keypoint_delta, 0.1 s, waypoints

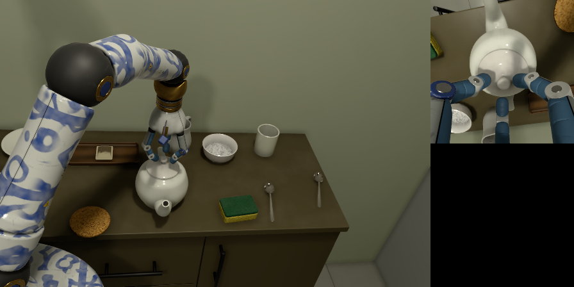R -34 727 834, -1 100 0, -85 0 53, 33, tips 0 -25 147, 21 12 147, -21 12 147. Camera 891, 8 63 77, 99 -13 0

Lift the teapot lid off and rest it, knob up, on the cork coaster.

R501513499488500507510500494t500506500i494496500m506496500
